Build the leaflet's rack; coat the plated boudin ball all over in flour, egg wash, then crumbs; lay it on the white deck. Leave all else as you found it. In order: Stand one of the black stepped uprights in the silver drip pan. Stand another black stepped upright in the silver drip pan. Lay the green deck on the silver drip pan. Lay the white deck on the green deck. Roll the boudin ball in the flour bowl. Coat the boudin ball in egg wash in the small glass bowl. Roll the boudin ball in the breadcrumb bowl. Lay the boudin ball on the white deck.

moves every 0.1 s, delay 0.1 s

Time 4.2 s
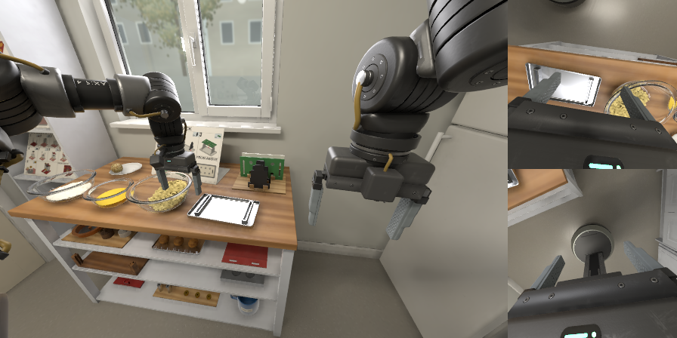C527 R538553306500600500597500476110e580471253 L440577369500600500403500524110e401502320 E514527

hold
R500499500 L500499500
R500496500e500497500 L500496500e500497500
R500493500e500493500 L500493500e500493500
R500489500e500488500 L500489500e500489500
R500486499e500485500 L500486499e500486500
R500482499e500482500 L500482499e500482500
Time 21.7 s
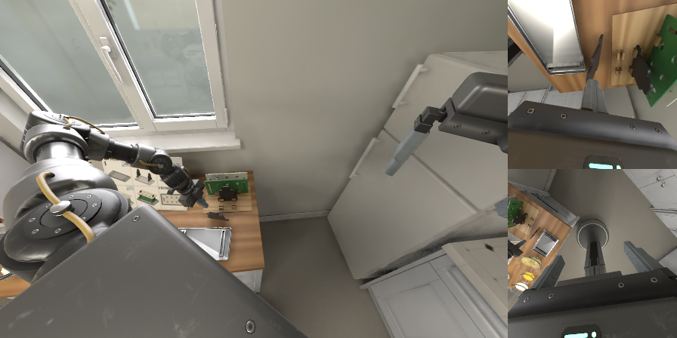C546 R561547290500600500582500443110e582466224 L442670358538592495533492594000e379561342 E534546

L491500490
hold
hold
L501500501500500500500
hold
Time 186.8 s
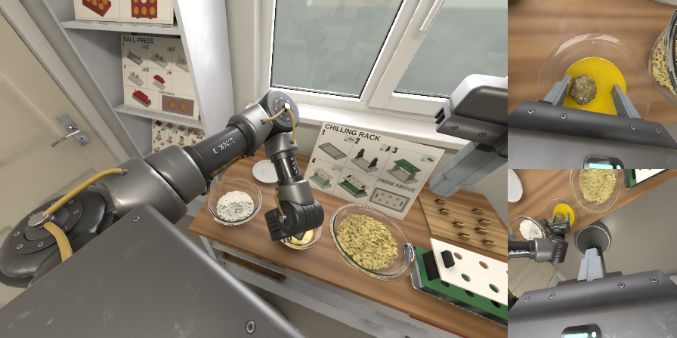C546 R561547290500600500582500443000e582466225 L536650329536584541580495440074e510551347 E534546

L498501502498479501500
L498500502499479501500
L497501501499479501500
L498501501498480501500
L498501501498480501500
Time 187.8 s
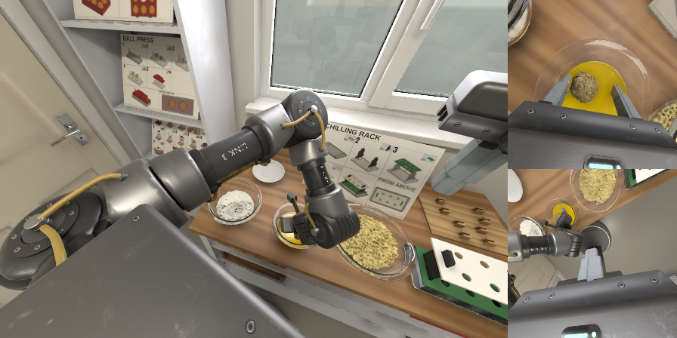C546 R561547290500600500582500443000e582466224 L534651331499587549600496509073e520547336 E534546

L498501500498480501500e505493493
L498500500499480501500
L498501500498479501500
L498501499498480500500
L498502500498481500500
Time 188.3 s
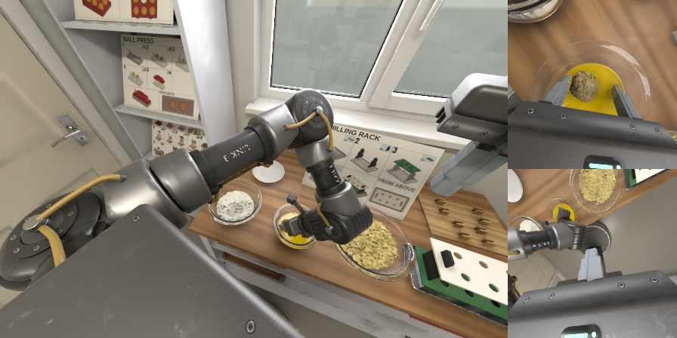C546 R561547290500600500582500443000e582466225 L532652331479589542588499547073e521547335 E534546

L498503500499483501493
L499509500499488501500
L500515499500494500500
L500513500
hold
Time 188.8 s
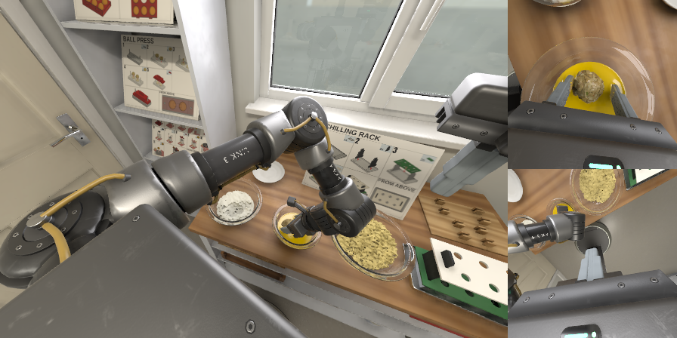C546 R561547290500600500582500443000e582466225 L532656331471589535577500564067e521553335 E534546

hold
L500500500500500500478
hold
hold
hold
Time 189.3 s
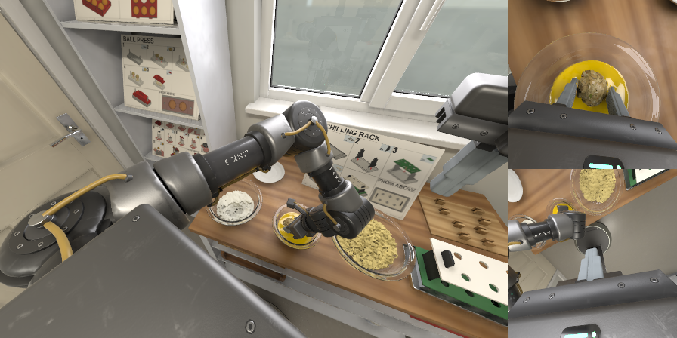C546 R561547290500600500582500443000e582466225 L532657331470589535577500564047e521553335 E534546

L500500500499500499500
L502500498494500494500e488492514
L504500495488500490500
L505500494485500487500
L505499494484500487500
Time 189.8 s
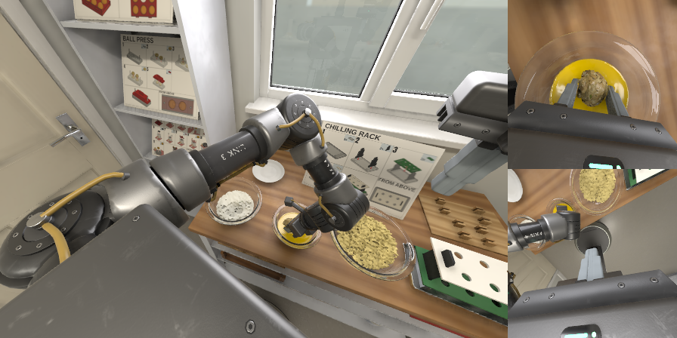C546 R561547290500600500582500443000e582466225 L533656330477593528577500564046e517550340 E534546

L505499494484500487500
L505499494484500487500
L505500494484500486500
L505500494484500486500
L505500494484500487500e458511523
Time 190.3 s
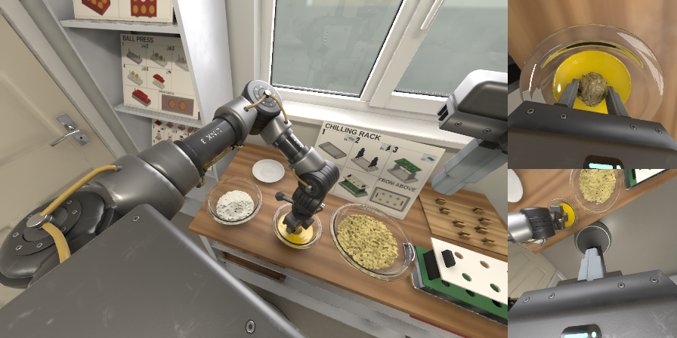C546 R561547290500600500582500443000e582466224 L536656327501600498577500564046e493551359 E534546

L505499494484500487500e459513520
L505499493484500486500e457516518
L505500493484500486500e457520515
L505501494485500487500e462520511
L504501495486500488519
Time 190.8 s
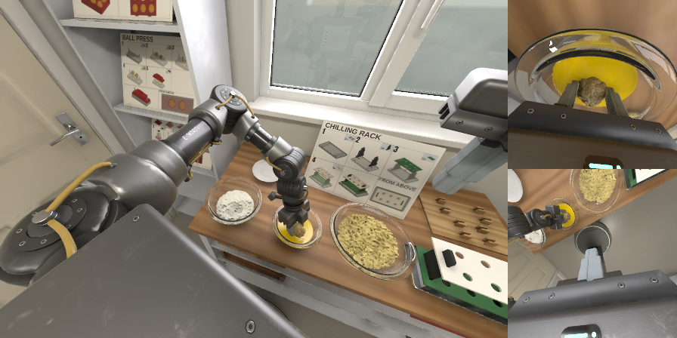C546 R561546290500600500582500443000e582466224 L538655324521594474577500564046e476557366 E534546

L502502496490499492500
hold
L501500499499500499500
hold
hold
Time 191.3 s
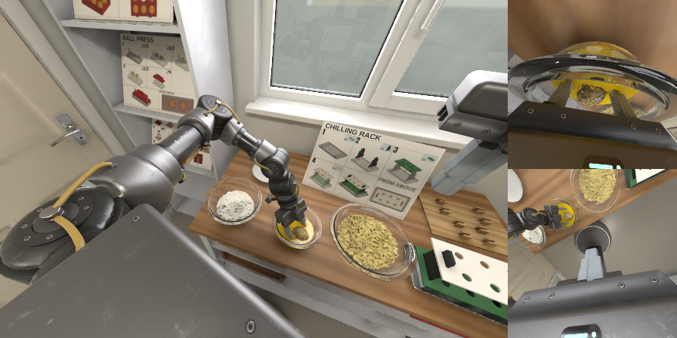C546 R561547290500600500582500443000e582466224 L539656322532587462577500564065e467563369 E534546

L500499500501500500500
L499495501506503503500
L499490501511507506509
L499489501515509507500
L498490501516509508500
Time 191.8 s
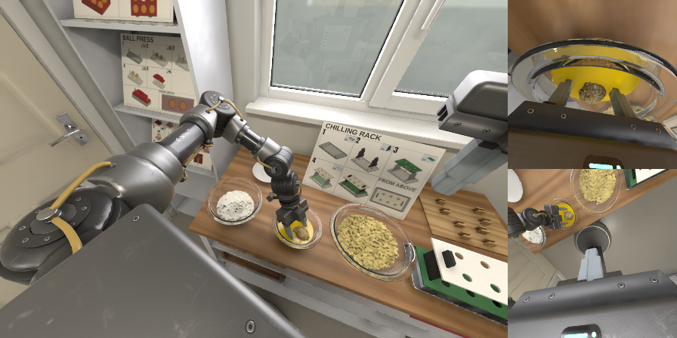C546 R561547290500600500582500443000e582466224 L539654322528590467579498561065e472559368 E534546

L498490502516509508500
L498490503515508508500
L498493503516508507500
L498496502516509507500
L498499502515509508500
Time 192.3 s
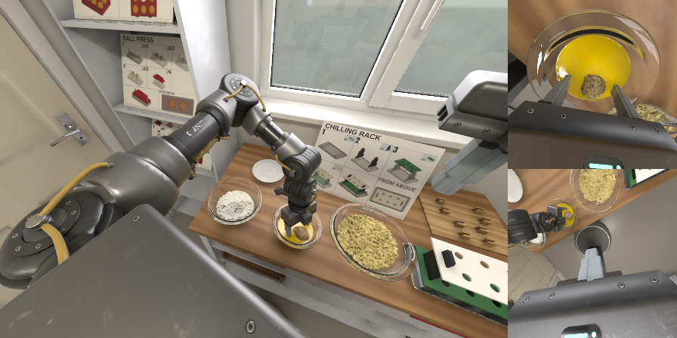C546 R561547290500600500582500443000e582466224 L538649324511599493589494546074e492546359 E534546

L499499502515509508500
L499500503515508507500e538487472
L498500503516508507500
L498500502516508507500
L499499502516509508500
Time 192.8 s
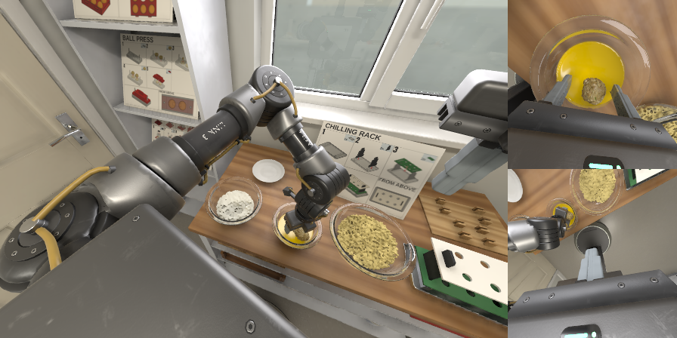C546 R561546290500600500582500443000e582466224 L537649325499598518595495530074e510540346 E534546

L499499502515509508500
L499499502514508507500
L499499502510505504500
hold
hold
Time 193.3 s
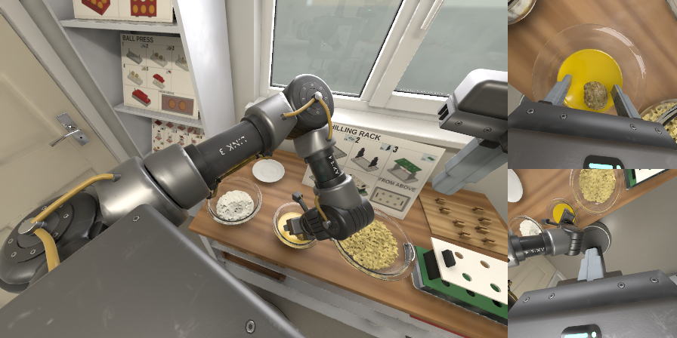C546 R561546290500600500582500443000e581466225 L537649326493592539598500518074e521541334 E534546

hold
L501500500500505500500
L502500499501510499500
L503500500501515498500
L502501500501518498500
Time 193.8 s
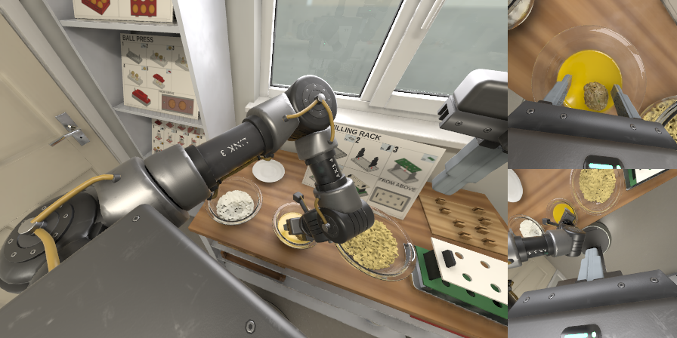C546 R561546290500600500582500443000e582466224 L537649326497591541600499509074e521540334 E534546

L502501501501519497500
L503501500501520497500e490508514
L503500500501520497500
L503501500501520498500
L503501500501520498500
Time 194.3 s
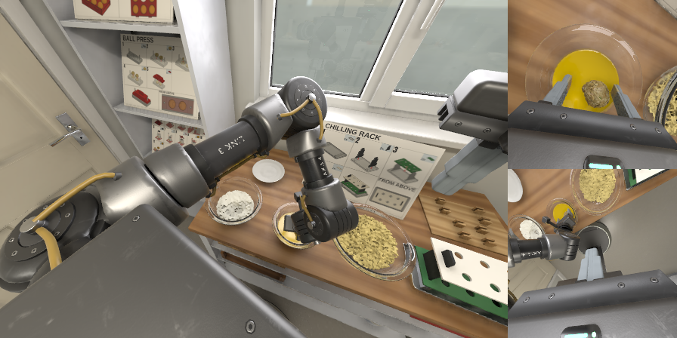C546 R561547290500600500582500443000e582466224 L538649326514590541598495478074e518543338 E534546

L503500499501520497500
L503500499501520497500e482507519
L502501499501520497500e475515525
L502501499501520497500e472518527
L502501499501520497500
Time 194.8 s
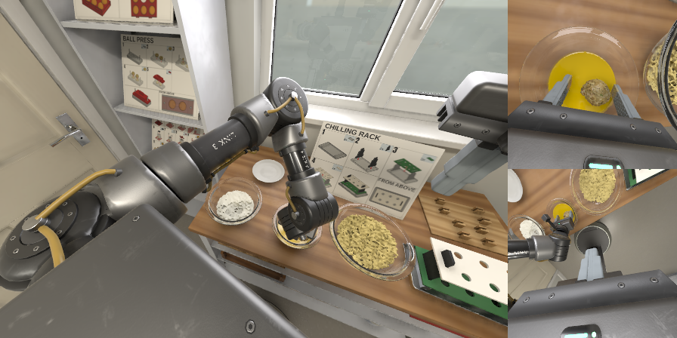C546 R561547290500600500582500443000e582466225 L540650326532588534582492443074e507548349 E534546

L503500499501520497500
L503500498501520497500
L503500498501520497500
L502500498501520497500
L501500498501520497500
